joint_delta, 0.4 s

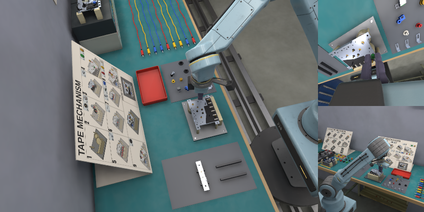R joints -110 -45 -107 114 -71 72 21, 472 -160 85, 0 -1 -100, -24 -97 1, 9. Torso joints 379. Camera 622 276 791, 0 -52 -85, -97 19 -12

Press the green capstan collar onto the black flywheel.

R505499528538492498400498
